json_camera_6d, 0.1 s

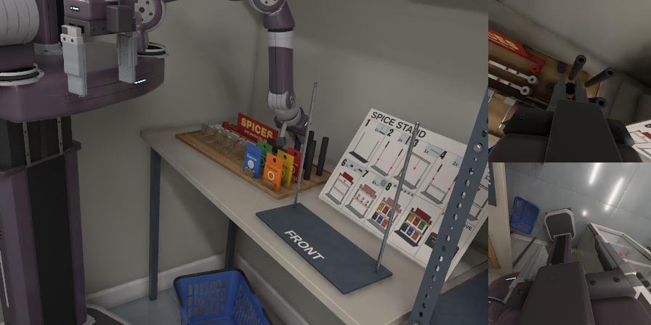R -219 -129 681, -9 91 41, -47 32 -82, 94. L 175 -79 1379, 33 44 83, 82 31 -49, 18. Base. Camera 601, 10 -91 -41
{"right": {"position": [-0.219, -0.129, 0.681], "rotation": [0.876, 0.272, -0.398, -0.473, 0.324, -0.820], "gripper": 0.094}, "left": {"position": [0.175, -0.079, 1.379], "rotation": [0.472, -0.843, 0.259, 0.818, 0.308, -0.486], "gripper": 0.018}, "base": [0.000, 0.000, 0.000]}

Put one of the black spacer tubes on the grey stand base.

{"right": {"position": [-0.219, -0.130, 0.681], "rotation": [0.876, 0.272, -0.398, -0.473, 0.325, -0.819], "gripper": 0.094}, "left": {"position": [0.179, -0.107, 1.366], "rotation": [0.470, -0.842, 0.264, 0.819, 0.305, -0.487], "gripper": 0.000}, "base": [0.000, 0.000, 0.000]}
